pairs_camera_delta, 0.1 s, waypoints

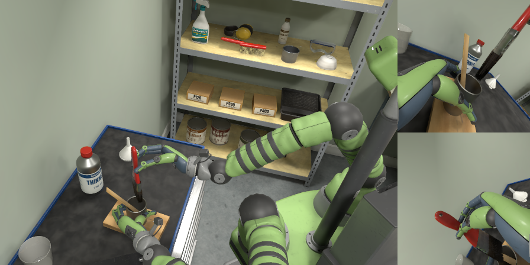R -181 99 1011, -89 26 -37, -45 -63 63, 18, tips 14 25 147, 23 59 144, 6 58 144. L -201 261 1149, 7 -20 98, 97 23 -2, 76, tips 14 8 144, 23 -82 144, 7 -85 145. Camera 1025, 9 -76 -65

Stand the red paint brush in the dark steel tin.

R: position x=-5 y=+7 z=-3 rotation rx=-0.7 ry=+0.0 rz=+0.7 grip=-14 thumb thumb_x=+5 thumb_y=+36 thumb_z=-4 index index_x=-3 index_y=-21 index_z=-9 middle middle_x=+0 middle_y=-11 middle_z=-6 | L: position x=+0 y=+1 z=+0 rotation rx=-0.1 ry=+0.6 rz=+0.5 grip=-14 thumb thumb_x=+1 thumb_y=-5 thumb_z=+1 index index_x=-1 index_y=+5 index_z=-1 middle middle_x=+0 middle_y=+3 middle_z=+0
